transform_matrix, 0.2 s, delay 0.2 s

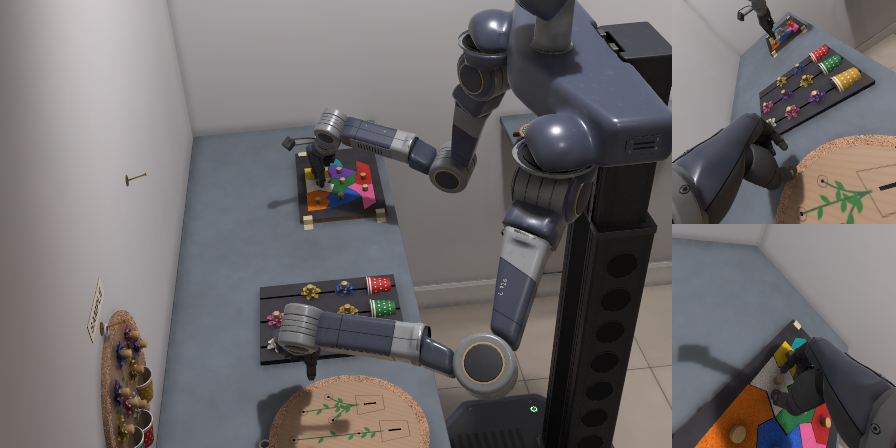R 435 -540 814, 0 2 -100, 22 -98 -2, 16, tips 15 25 124, 15 69 125, 6 44 71, -10 41 62, -21 39 58. L 494 167 860, 0 0 -100, -12 99 0, 13, tips 15 -27 124, 15 -67 125, 6 -44 74, -10 -40 66, -21 -39 60. Base. Camera 459 1265 1992, -3 -80 -59, -99 8 -6
right matrix: 0.975 0.221 -0.003 0.435 0.221 -0.975 0.020 -0.540 0.002 -0.020 -1.000 0.814; gripper: 0.016; thumb: 0.015 0.025 0.124; index: 0.015 0.069 0.125; middle: 0.006 0.044 0.071; ring: -0.010 0.041 0.062; little: -0.021 0.039 0.058
left matrix: -0.993 -0.121 -0.005 0.494 -0.121 0.993 0.001 0.167 0.004 0.002 -1.000 0.860; gripper: 0.013; thumb: 0.015 -0.027 0.124; index: 0.015 -0.067 0.125; middle: 0.006 -0.044 0.074; ring: -0.010 -0.040 0.066; little: -0.021 -0.039 0.060
base: 0.000 0.000 0.000

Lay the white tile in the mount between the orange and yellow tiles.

right matrix: 0.946 0.325 -0.004 0.413 0.325 -0.945 0.018 -0.540 0.002 -0.018 -1.000 0.883; gripper: 0.040; thumb: 0.015 0.009 0.124; index: 0.015 0.085 0.125; middle: 0.006 0.044 0.074; ring: -0.010 0.041 0.065; little: -0.021 0.039 0.059
left matrix: -0.993 -0.121 -0.005 0.494 -0.121 0.993 0.001 0.167 0.005 0.001 -1.000 0.860; gripper: 0.012; thumb: 0.015 -0.028 0.124; index: 0.015 -0.067 0.126
